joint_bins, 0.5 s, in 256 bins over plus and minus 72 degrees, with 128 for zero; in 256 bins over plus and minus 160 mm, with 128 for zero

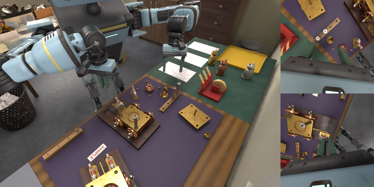R joints 129 31 -80 115 102 -101 128, 425 -103 974, 0 -1 -100, -68 -73 1, 9. L joints 135 62 -92 124 -86 81 -154, 464 241 944, 21 -15 -97, -59 -80 0, 72. Torso joints 345. Base. Camera 929 -213 1399, -62 35 -70, 52 86 -3

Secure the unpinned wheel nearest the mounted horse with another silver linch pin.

127 99 117 98 120 138 156 0 129 128 128 128 128 128 128 168 126 128 128 128
